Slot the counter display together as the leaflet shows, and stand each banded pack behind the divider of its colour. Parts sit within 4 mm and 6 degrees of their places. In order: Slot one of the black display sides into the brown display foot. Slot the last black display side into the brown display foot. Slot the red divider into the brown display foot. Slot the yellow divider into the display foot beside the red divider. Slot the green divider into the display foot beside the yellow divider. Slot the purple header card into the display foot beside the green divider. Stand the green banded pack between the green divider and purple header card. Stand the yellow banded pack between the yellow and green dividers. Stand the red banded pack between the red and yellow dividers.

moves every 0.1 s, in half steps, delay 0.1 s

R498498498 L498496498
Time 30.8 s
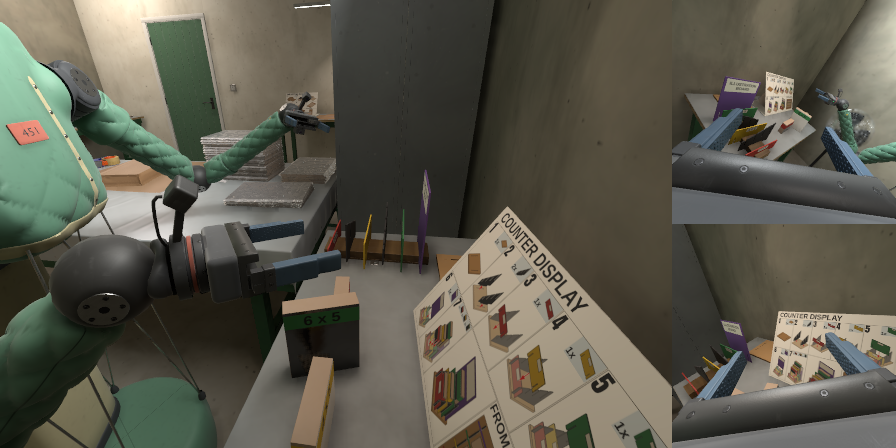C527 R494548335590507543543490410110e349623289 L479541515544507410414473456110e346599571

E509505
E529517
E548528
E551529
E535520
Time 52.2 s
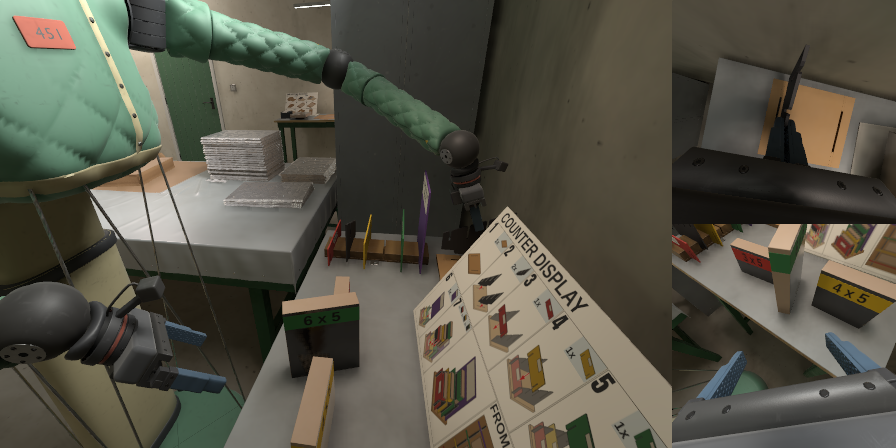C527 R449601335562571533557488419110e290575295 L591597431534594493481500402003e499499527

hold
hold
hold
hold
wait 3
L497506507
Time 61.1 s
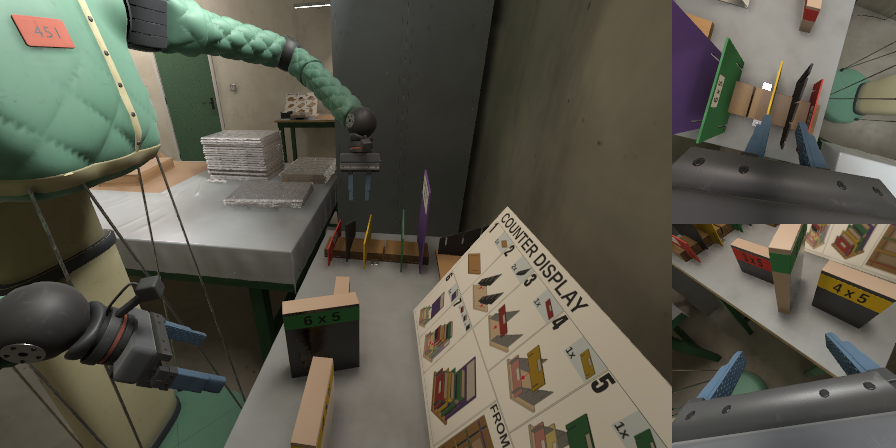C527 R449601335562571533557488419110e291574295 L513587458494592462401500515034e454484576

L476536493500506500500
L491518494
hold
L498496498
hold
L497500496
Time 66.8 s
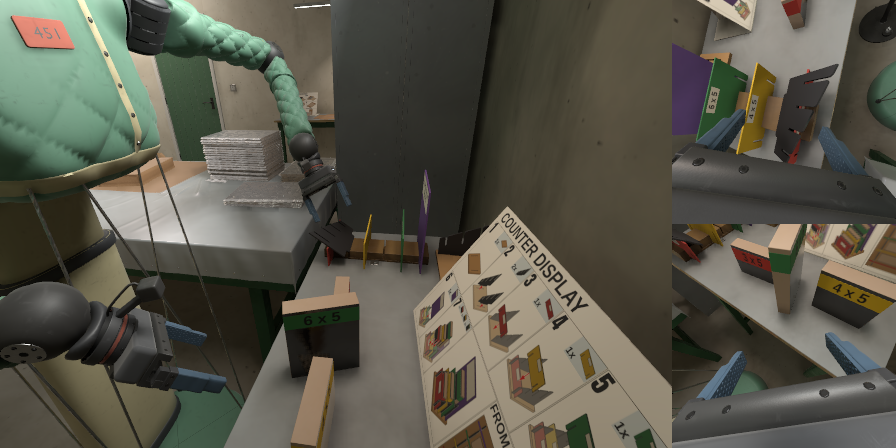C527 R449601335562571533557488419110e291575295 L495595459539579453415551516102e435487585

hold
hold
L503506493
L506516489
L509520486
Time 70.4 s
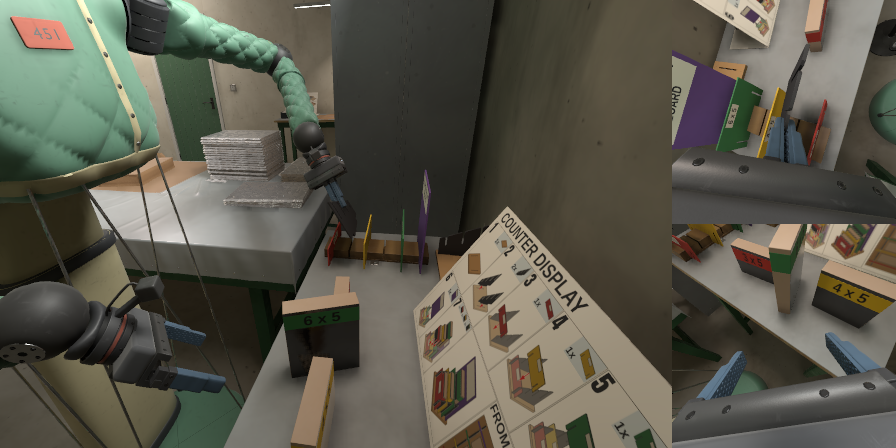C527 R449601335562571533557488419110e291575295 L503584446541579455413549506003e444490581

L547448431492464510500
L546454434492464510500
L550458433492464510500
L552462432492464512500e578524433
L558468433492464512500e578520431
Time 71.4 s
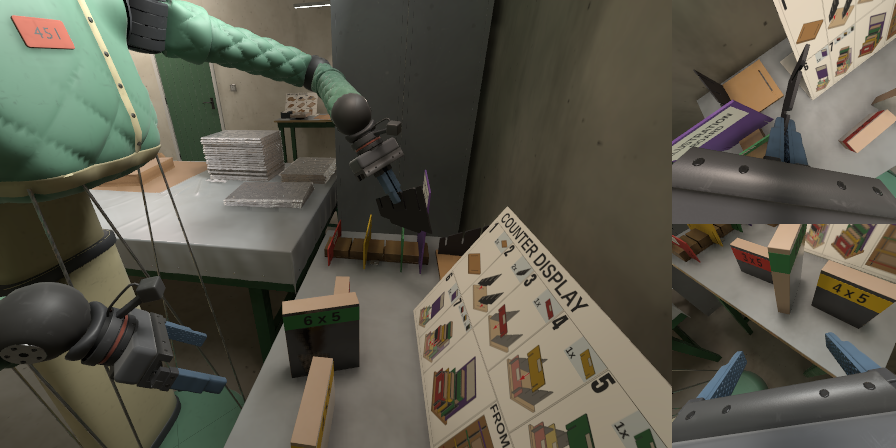C527 R449601335562571533557488419110e291575295 L537568413548584474423526442003e481502550

L584506473492464512500e544518436
L585510475492464512500e542516436
L587514476494464509500e538520437
L585520479492464510500e536524434
L584530481492462510500
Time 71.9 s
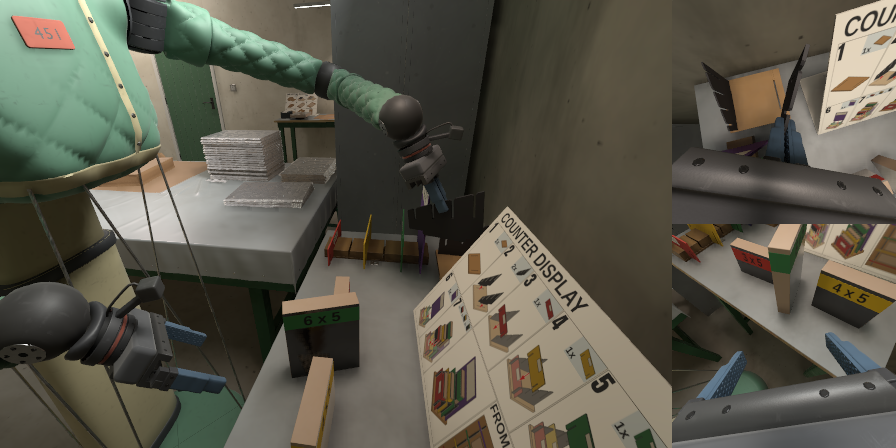C527 R449601335562571533557488419110e291575295 L563573405545588484447512416003e494508531

L580538482492462510500
L574550483492464510500
L562562485492466510500
L549576488493472507500
L535582493497480505500e507538445
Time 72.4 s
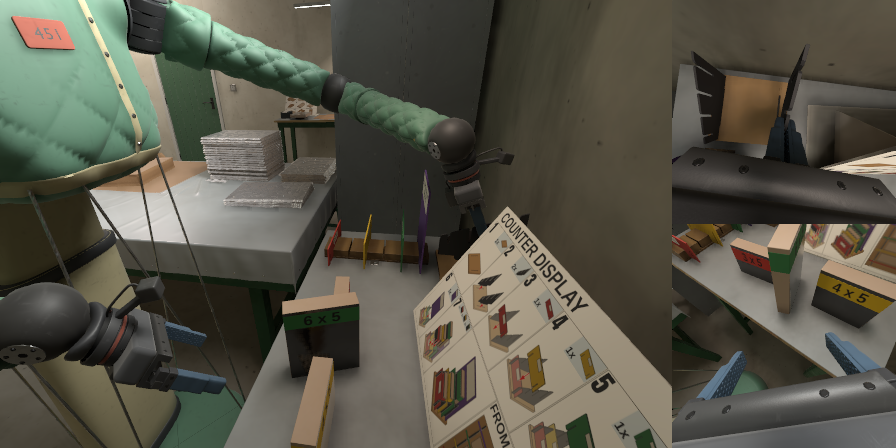C527 R449601335562571533557488419110e291575295 L581586401540591491473502404003e498516517

L518570496498488502500
L504546501
L498526500
L496506503500500500500
hold
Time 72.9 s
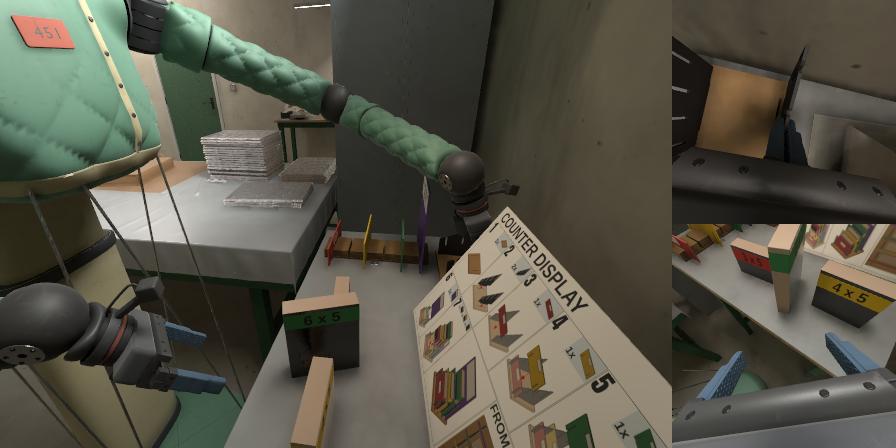C527 R449601335562571533557488419110e290574296 L585600400539592493481501402003e499523510

hold
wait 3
L498496502
hold
hold
hold
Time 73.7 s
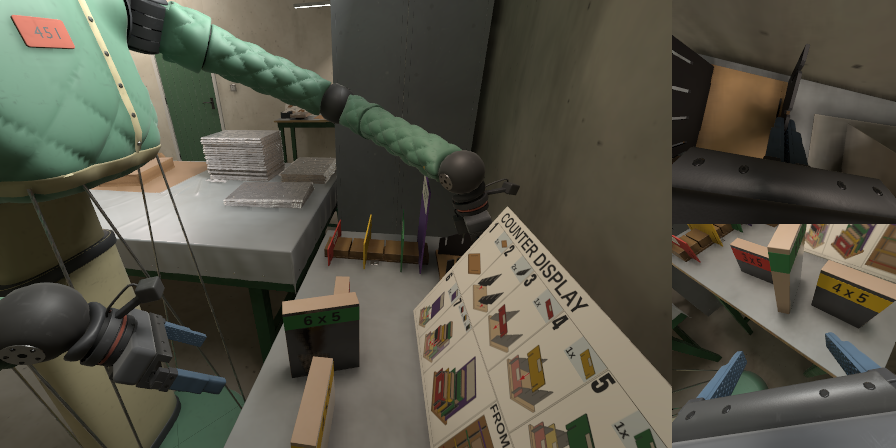C527 R449601335562571533557488419110e290574296 L585600400539592493481501402003e499523510

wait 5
L500506508
L501516516
L499516515
L499512506
L498510500
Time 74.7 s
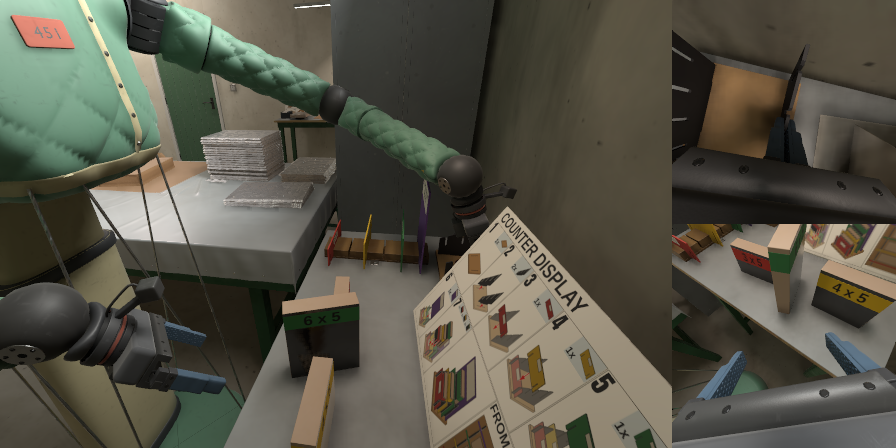C527 R449601335562571533557488419110e290574295 L585603403539592493481501402003e498524511

L498510498
hold
hold
hold
L498502502
L498496502
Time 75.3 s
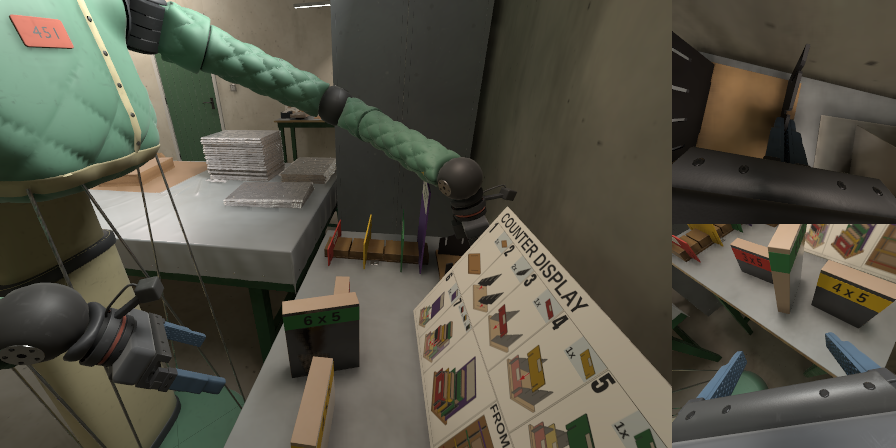C527 R449601335562571533557488419110e291575295 L585604403539592493481501402003e498524510

L499494504
L497496505
hold
L496498501
L498498498
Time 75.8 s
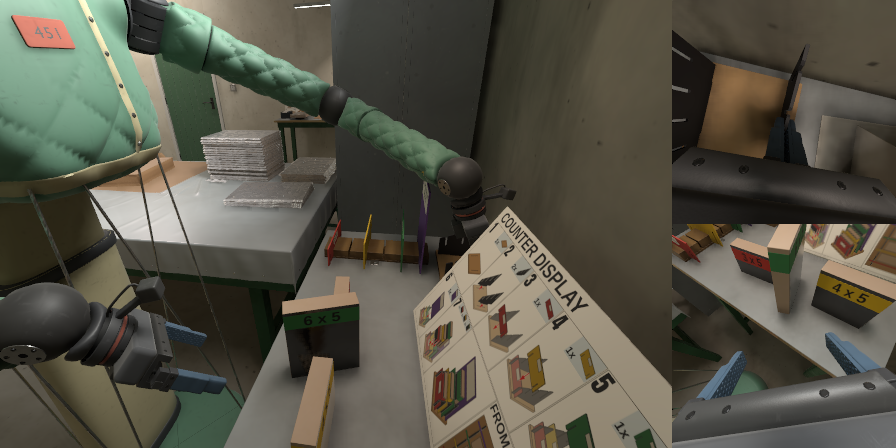C527 R449601335562571533557488419110e290574296 L585604403539592493481501402003e497524511

L497498496
L497498495
hold
L497498496
L497498496
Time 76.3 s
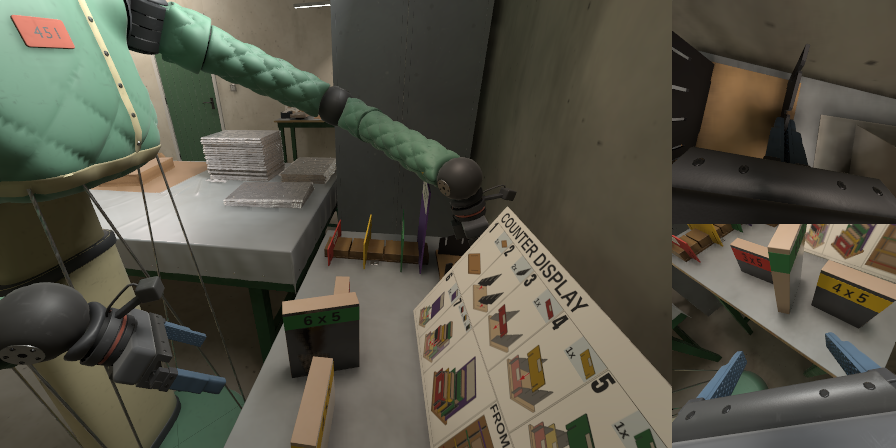C527 R449601335562571533557488419110e291574295 L585604402539592493481501402003e498525510

L497498495
L497498496
L498500500
L499504504
hold
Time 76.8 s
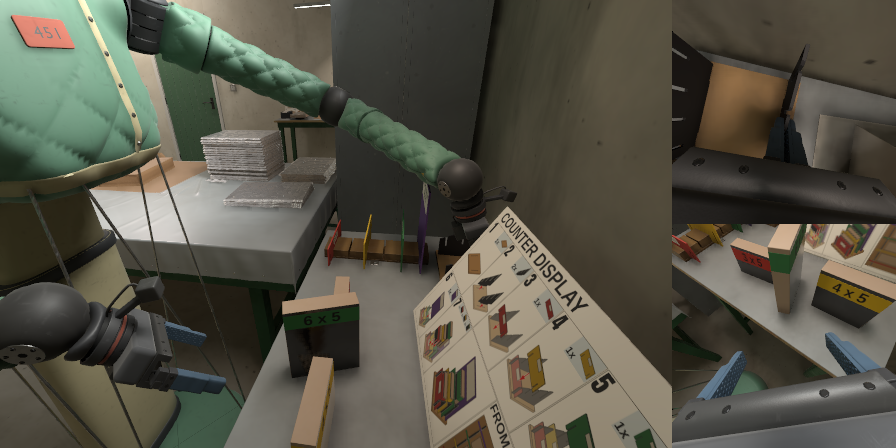C527 R449601335562571533557488419110e290574295 L585604402539592493481501402003e498525510

hold
hold
L498508502
L498516500
L498518500
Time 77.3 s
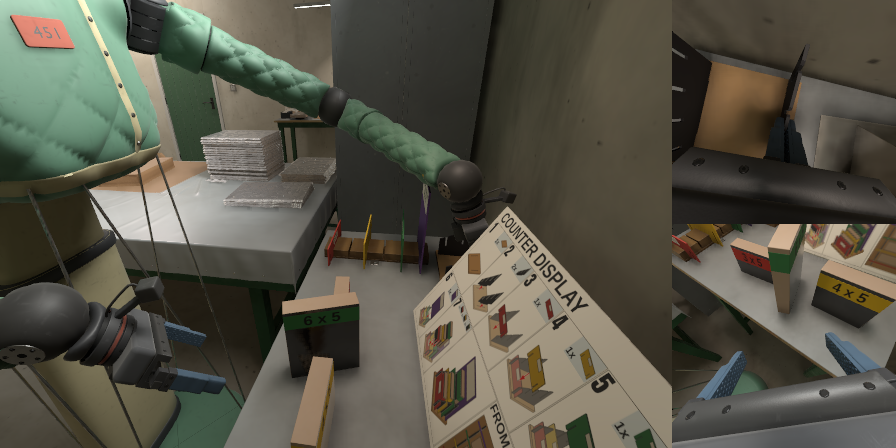C527 R449601335562571533557488419110e290574296 L585606402539592493481500402003e497525510

L498512502
L498514502
L498512502
L498506502
L496500503
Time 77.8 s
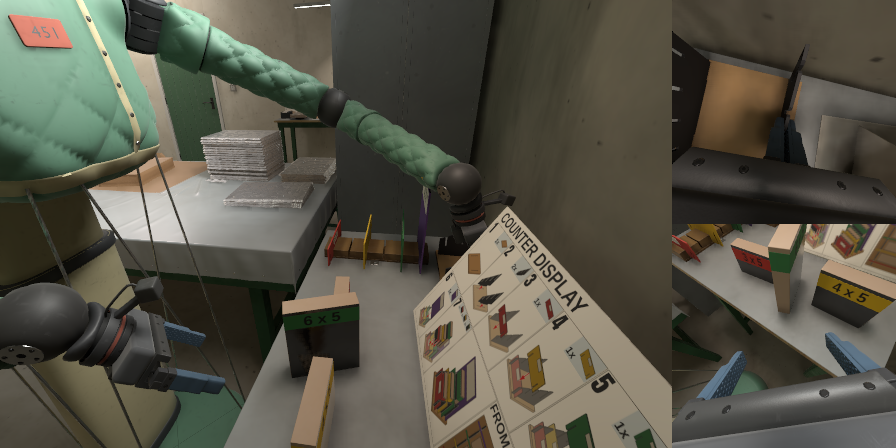C527 R449601335562571533557488419110e291575295 L585607402539592493481500402003e497526509

hold
hold
hold
L496500501500500500521
hold
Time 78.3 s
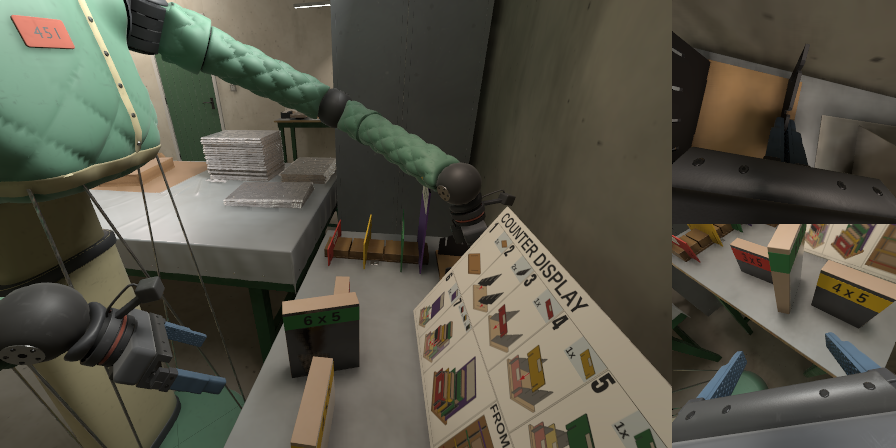C527 R449601335562571533557488419110e291574295 L585607402539592493481500402003e497526510

hold
hold
hold
hold
L498472500
L498448500e511476504
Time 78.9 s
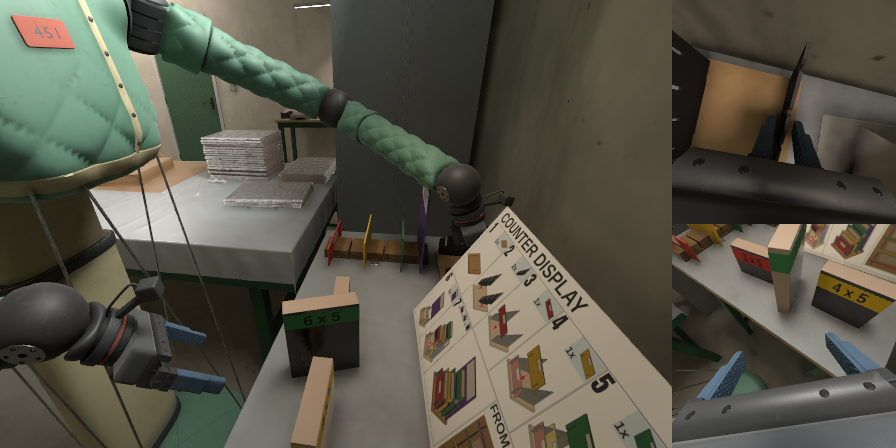C527 R449601335562571533557488419110e290574295 L585607402539592493481500402024e497526510

L495430503500502500500
L485424507500504502510
L470410514500510502500
L457408521502520502500
L448408527502530502500
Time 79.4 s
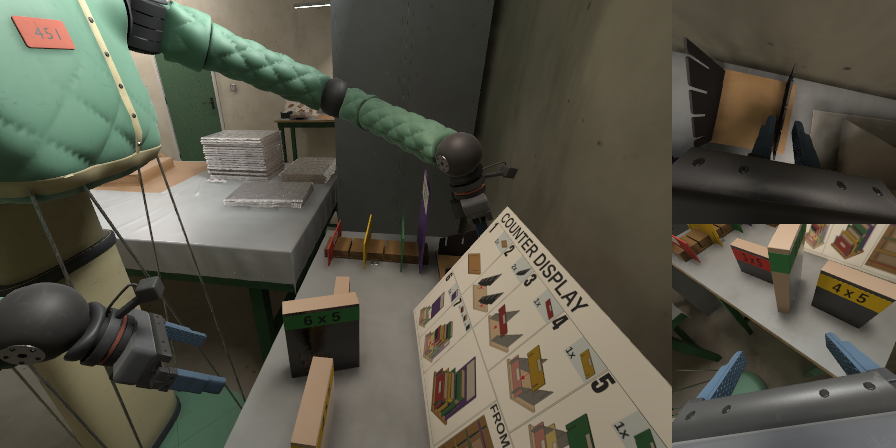C527 R449601335562571534557488419110e290575295 L582589404538592491477500403027e498518516

L443414530503536504500e487450558
L440422535505538503500e484450560
L436432537505538503500e477458560
L431440542503538504500e470462563
L428448547503536504500e466466562
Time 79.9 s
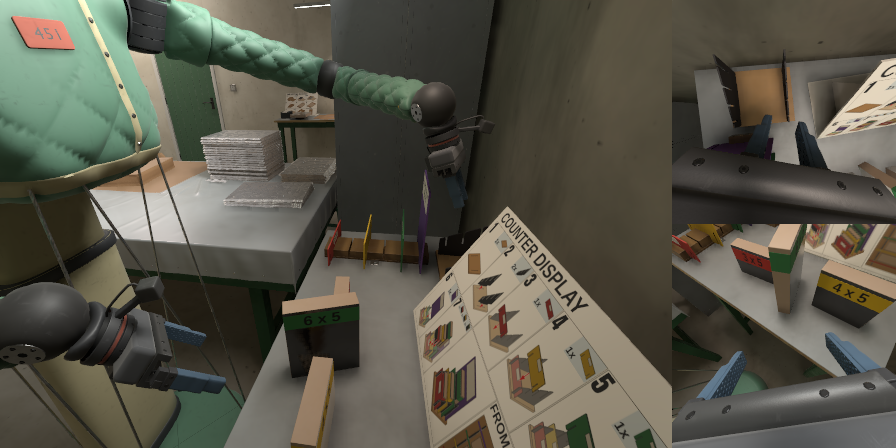C527 R449601335562571533557488419110e291575295 L567568412533593483448503415034e493505534

L423460552505538503500e459468568
L419474555505538503500e456470564
L418492557503538504500
L415508556503538504500
L417522555505538505500
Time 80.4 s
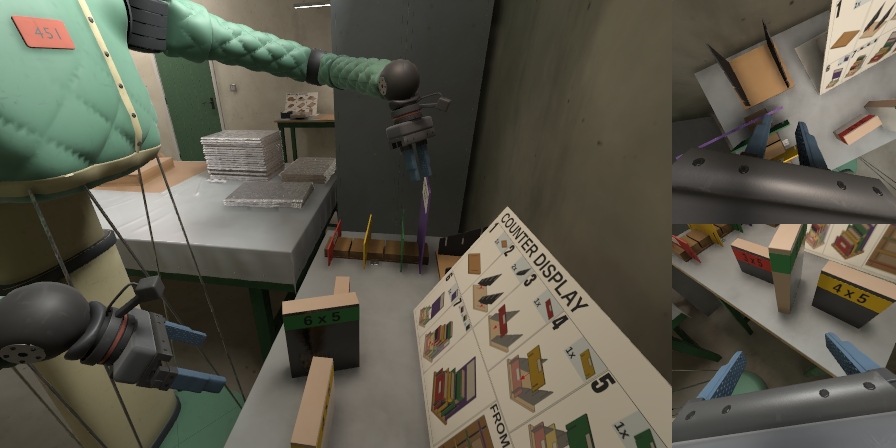C527 R449601335562571533557488419110e291575295 L547559426524594476422504437034e480496553

L419530553505538505500
L422540548503538504500
L424546546503538504500
L425552544505538503500e458494535
L425556542505538503500e463492530
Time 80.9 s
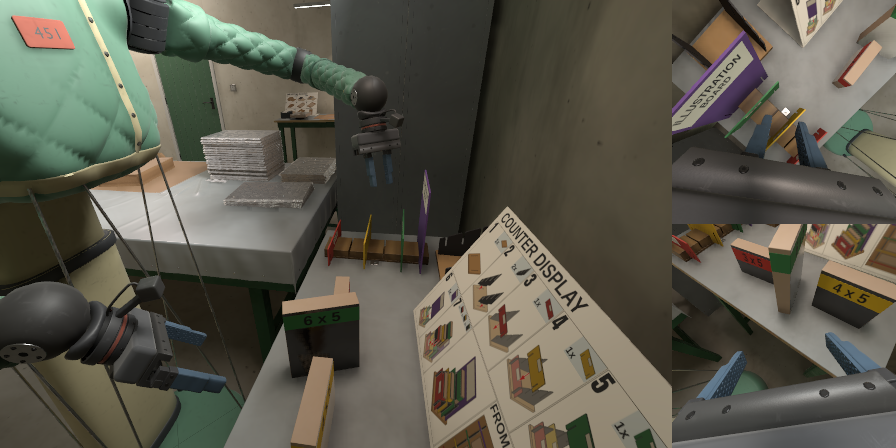C527 R449601335562571533557488419110e291575295 L526568440512596473405503468034e465494567

L426560539503538504500
L430562537503538504500
L431568532505538503500
L433572530504534501500
L439572522502526502500
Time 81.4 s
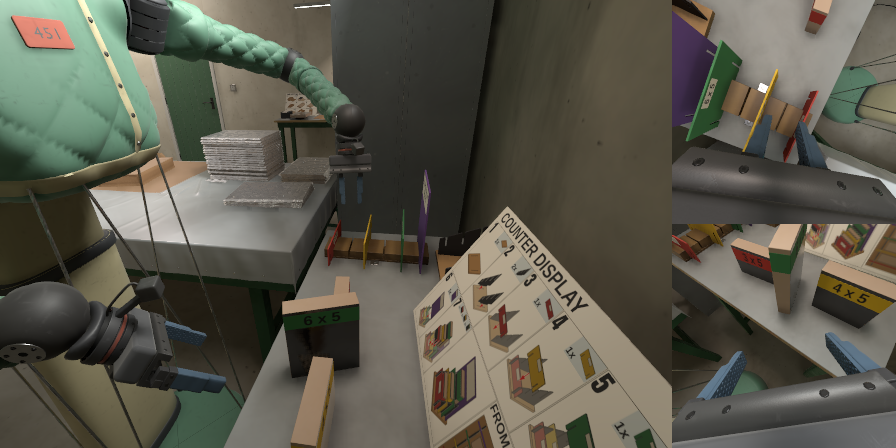C527 R449601335562571533557488419110e291575295 L507586451500597474400501504034e456494573

L446572517502520502500
L465560507
L480542500500504500500
L489520496
L495504497
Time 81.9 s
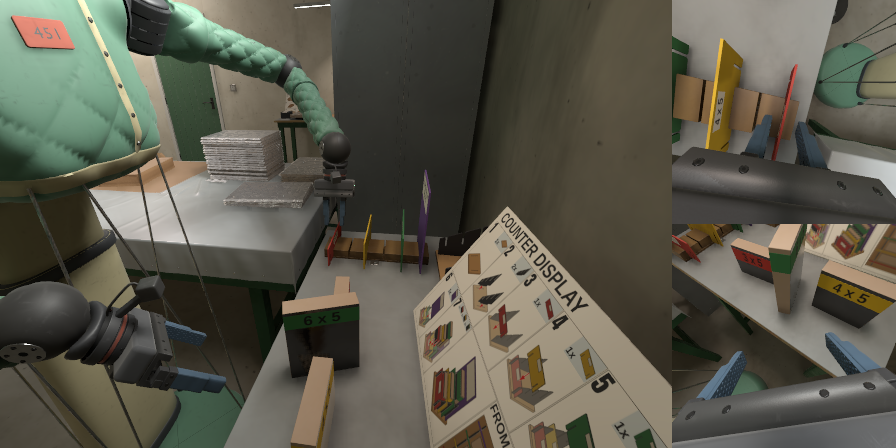C527 R449601335562571533557488419110e291575295 L495604455495597476402500519034e453500574

hold
hold
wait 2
L499496496
hold
hold
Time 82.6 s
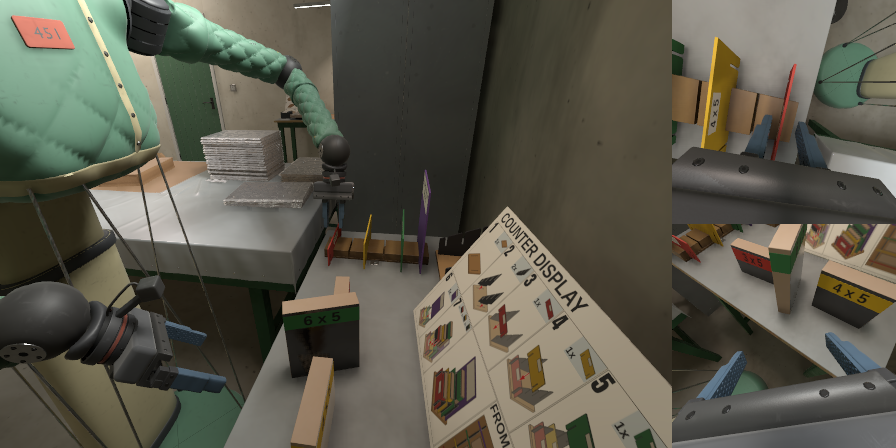C527 R449601335562571533557488419110e291575295 L495604454495597476402500519034e453500574

hold
L497510495
L496524491e516510487
L496532489
L496532491
L496530491
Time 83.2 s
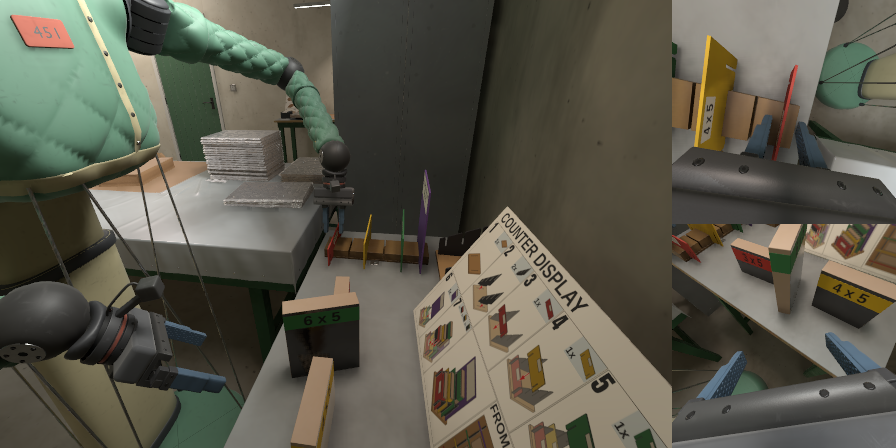C527 R449601335562571533557488419110e291575295 L495609453495597476402500519034e455502572

L496524493
L495514495
hold
L498496498
L498496498502500500466
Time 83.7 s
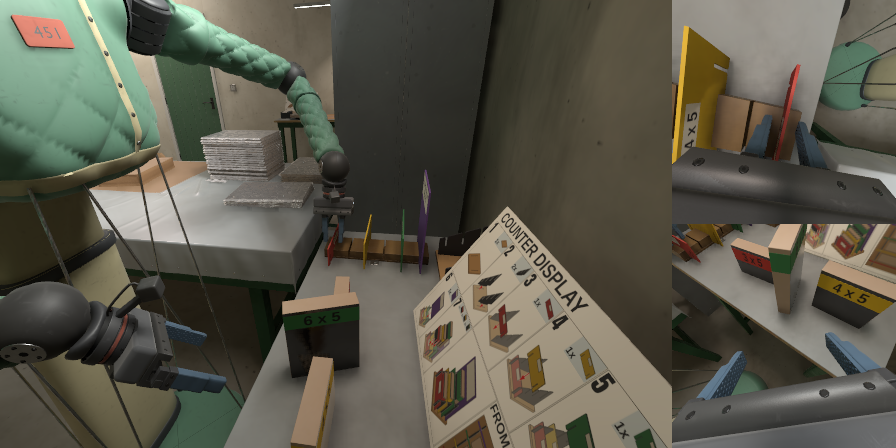C527 R449601335562571533557488419110e291575295 L494615452495597476402500519034e456505570

hold
L500496498500500500500
hold
hold
hold
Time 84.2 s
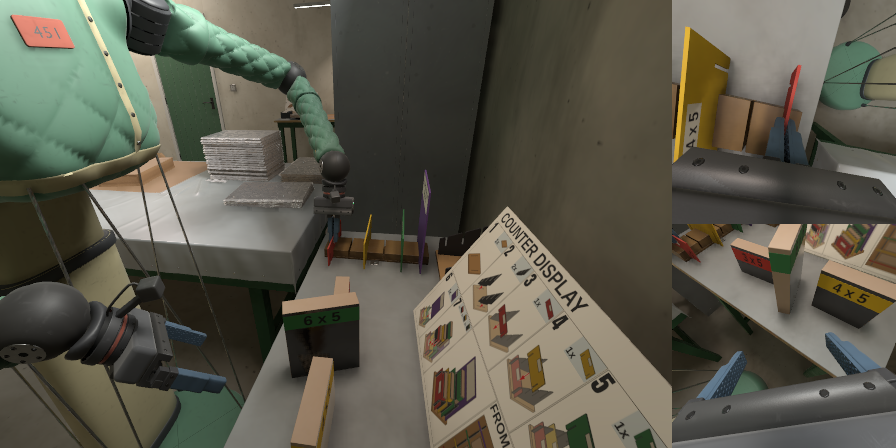C527 R449601335562571533557488419110e291575295 L495614452495597476402500519003e457505570

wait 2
L498478498
L498458498
L502444498
L509438496
L528424488
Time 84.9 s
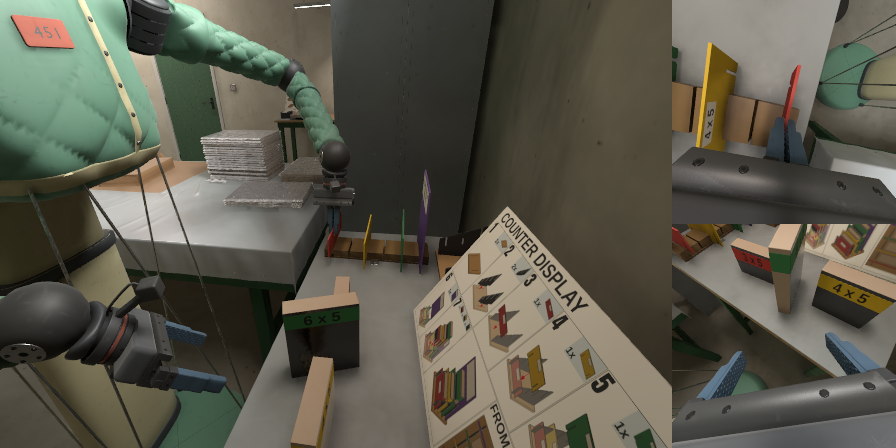C527 R449601335562571533557488419110e291575295 L495606452495597476402500519003e456502571

L547410482
L558408474e534474485
L563408469
L567410466
L567416466
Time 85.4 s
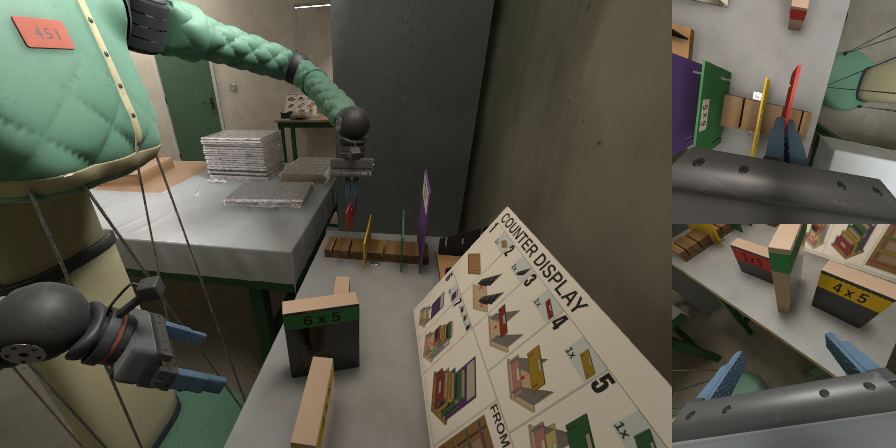C527 R449601335562571533557488419110e291575295 L510583446495597476402500519003e461496569

L568420462
L571420459
L573424457e556484456
L576426454
L578436454
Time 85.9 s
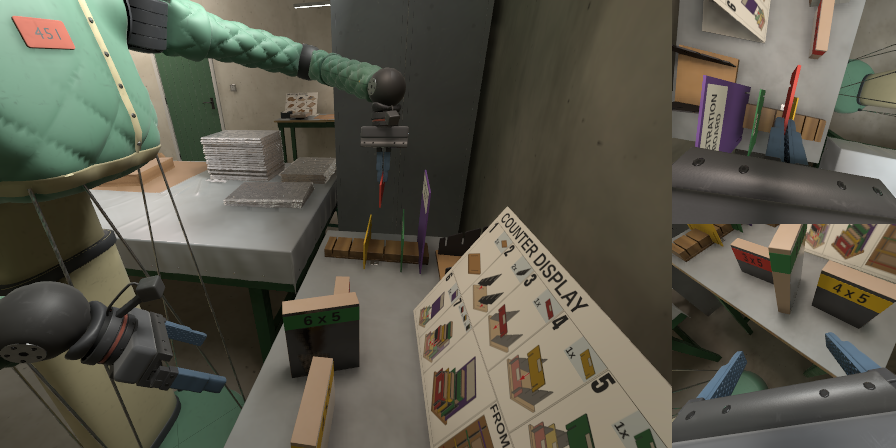C527 R449601335562571533557488419110e291575295 L530562436495597476402500519003e474492560

L584442450
L588456450
L590474451
L585504456e553508430
L580534461e547516431
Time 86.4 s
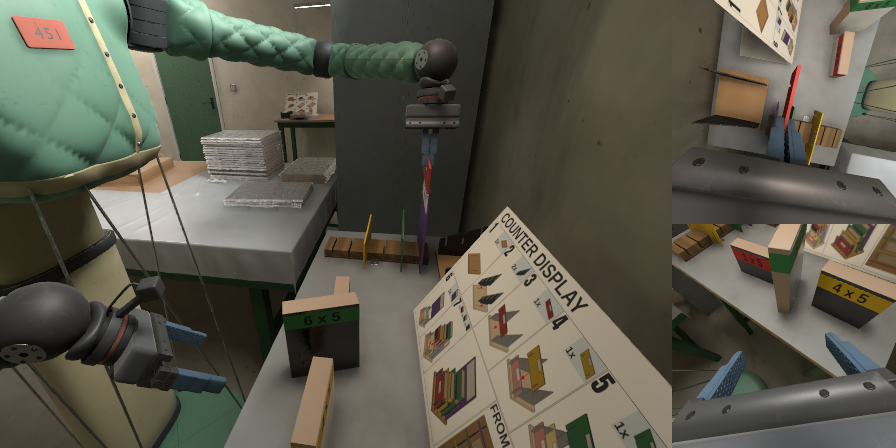C527 R449601335562571533557488419110e291575295 L554552423495597476402499519003e489491545

L566566472e535530440
L550590486e523542451
L532602496e511550463
L521610502e506552468
L511608506e503548473
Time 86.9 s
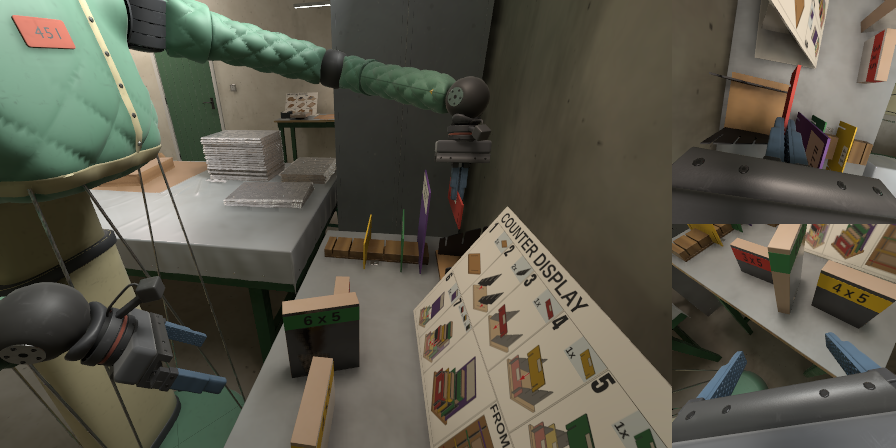C527 R449601335562571533557488419110e290575296 L569576418495597476402499519003e496501530

L505596505
L498576502
L498548502
L498522502
hold
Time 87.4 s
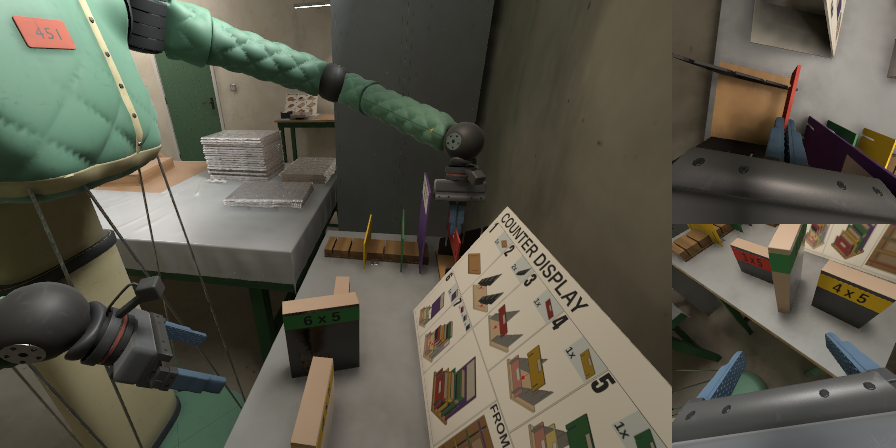C527 R449601335562571533557488419110e290575295 L570594419495597476402500519003e496508527

L496498499
hold
hold
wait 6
L498508498
L498520498
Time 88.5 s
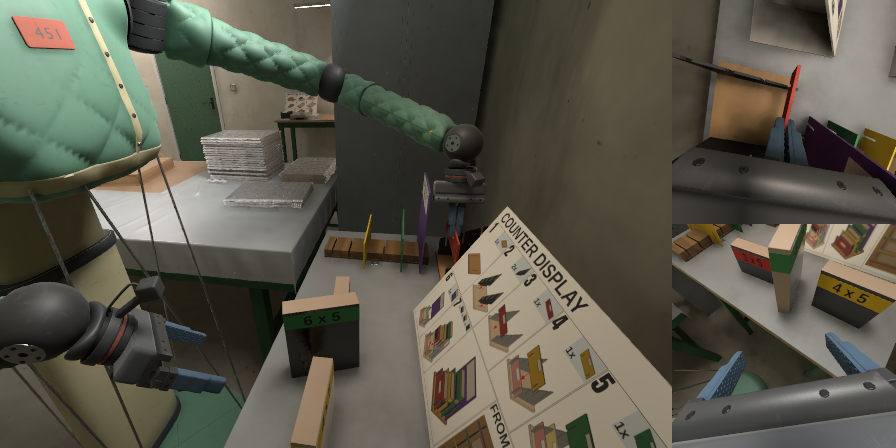C527 R449601335562571533557488419110e291575295 L570594419495597476402500519003e496509527

L498524498
L498520500
L498524500
L498530500
L498528500
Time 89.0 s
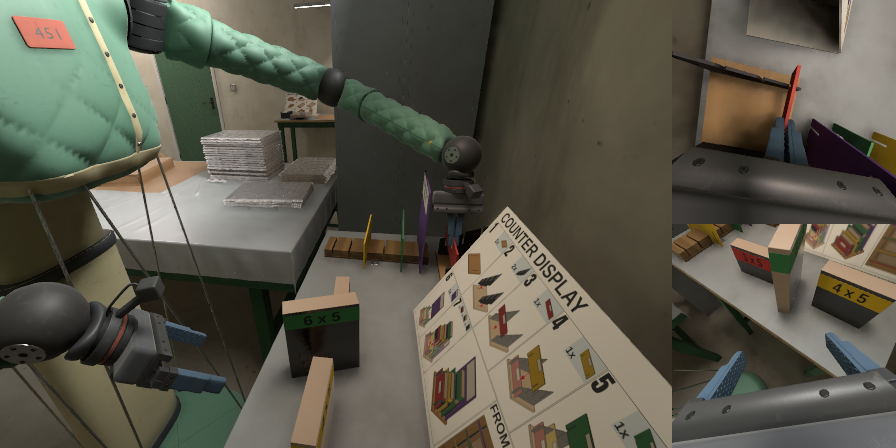C527 R449601335562571533557488419110e291575295 L570602419495597476402500519003e496512526

L498522502
L498520500
L498516500
L496512501
hold
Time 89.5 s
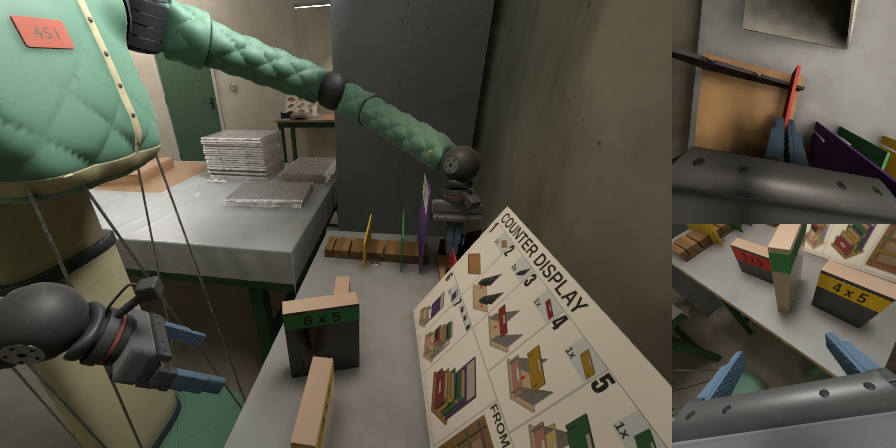C527 R449601335562571533557488419110e291575295 L570607418496597477402500519003e496514524

hold
hold
L498504502
hold
L499504504
L497504507
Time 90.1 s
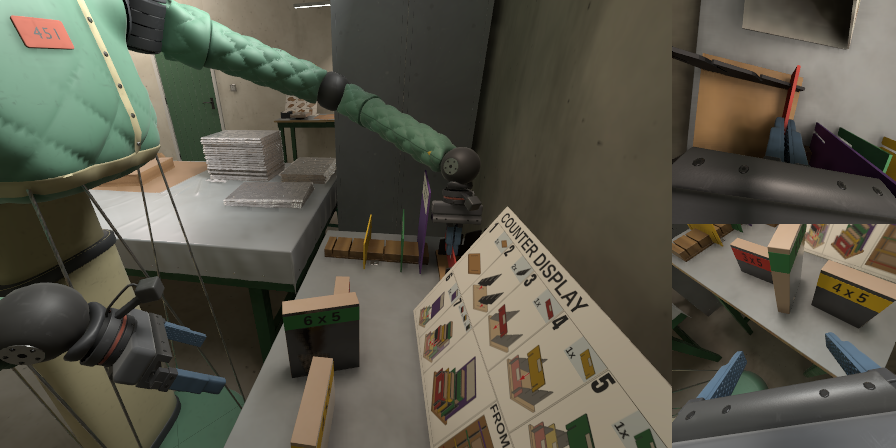C527 R449601335562571533557488419110e291575295 L570607418496597477402500519003e496515523

hold
L498502500
hold
hold
L497500496
L496500493
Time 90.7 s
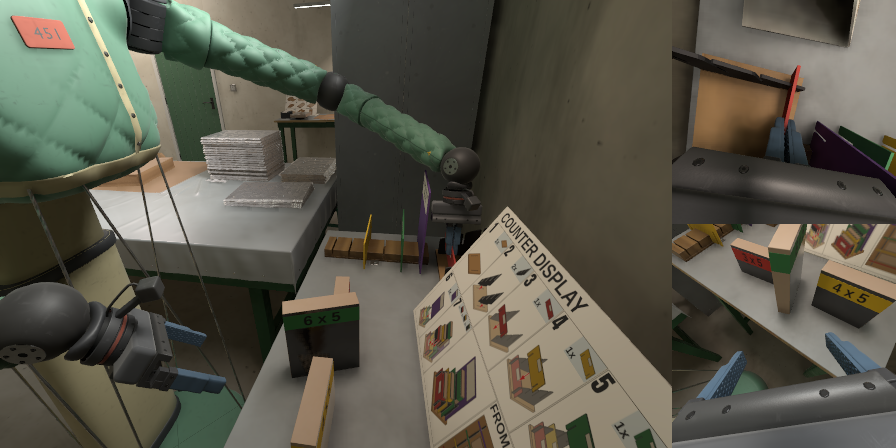C527 R449601335562571533557488419110e291575295 L570607419495597477402500519003e496515523

hold
hold
L496498501
L497496505
L498496509
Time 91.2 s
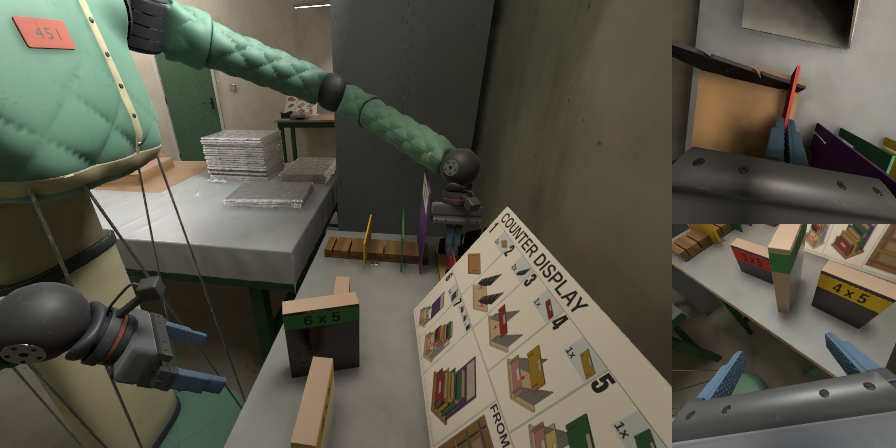C527 R449601335562571533557488419110e291575295 L570608418495597476402500519003e495515523

L500496508
hold
hold
L497496496
L497496495
